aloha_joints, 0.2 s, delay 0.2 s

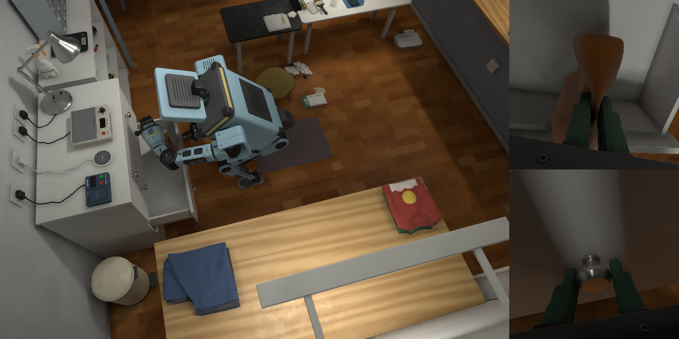R joints 36 37 -65 114 -61 -65 95, 404 -162 374, 91 0 -42, 0 -100 -1, 34. L joints 123 -1 -90 74 81 -78 75, 562 -107 545, 1 -16 -99, 0 -99 16, 9. Torso joints 116. Base. Camera 208 1154 2414, -10 -43 -90, -97 23 -1
[2.140, -0.019, -1.579, 1.290, 1.409, -1.354, 1.311, 0.08, 0.636, 0.654, -1.132, 1.989, -1.063, -1.129, 1.651, 0.31, 0.116, 0.000, 0.000, 0.000]

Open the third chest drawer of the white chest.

[2.119, 0.061, -1.585, 1.368, 1.397, -1.315, 1.310, 0.05, 0.631, 0.647, -1.133, 1.992, -1.062, -1.141, 1.644, 0.00, 0.115, 0.000, 0.000, 0.000]
